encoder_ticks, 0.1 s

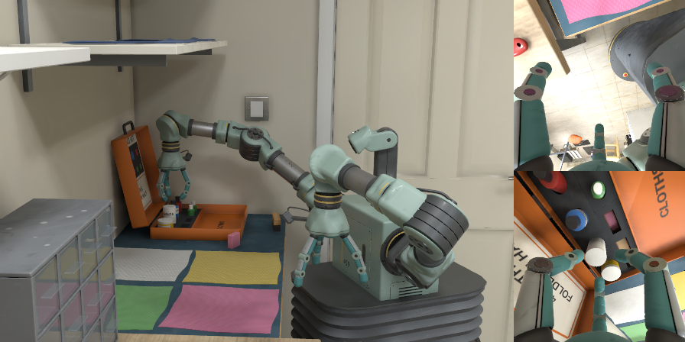R joints -37 130 23 44 -94 120 19, 460 -614 117, 1 0 -100, -13 99 0, 52, tips 0 -34 146, 30 17 147, -30 17 147. L joints 139 52 -96 125 -90 124 -68, 301 232 134, 0 0 -100, -17 -99 0, 142, tips 0 82 147, 71 -41 147, -71 -41 147. Torso joints 156. Base. Camera 888 1431 643, -33 -92 -21, -94 33 0
1623,3530,2307,2552,973,3419,2264,52,0,-34,146,30,17,147,-30,17,147,3628,2644,957,3472,1024,3456,1276,142,0,82,147,71,-41,147,-71,-41,147,156,0,0,2048

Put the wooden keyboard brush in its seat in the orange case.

1729,3497,2268,2662,943,3424,2227,53,0,-34,146,30,17,147,-30,17,147,3628,2644,957,3472,1024,3455,1276,142,0,82,147,71,-41,147,-71,-41,147,156,0,0,2048
